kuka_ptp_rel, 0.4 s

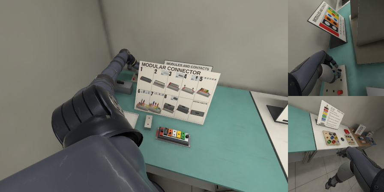R joints 19 123 -17 133 93 -42 42, 408 -364 337, 0 0 -100, 100 0 0, 96, tips 15 -12 123, 21 106 124, 4 106 125, -13 107 122, -28 104 102. L joints 18 56 16 43 77 -74 -72, 443 679 46, 0 0 -100, -94 35 0, 5, tips 15 -32 124, 15 -62 126, 6 -43 74, -10 -40 66, -22 -39 60. Torso joints 739. Base. Head 59 49. Camera 91 67 647, 34 56 -75, 85 -52 0

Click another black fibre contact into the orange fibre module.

R: PTP_REL {A1 -0.06, A2 -0.01, A3 0.06, A4 -0.01, A5 -0.01, A6 -0.01, A7 0.03}
L: PTP_REL {A1 0.66, A2 -0.39, A3 -0.34, A4 -1.41, A5 -0.14, A6 0.46, A7 -1.12}
L: GRIP(4.5)
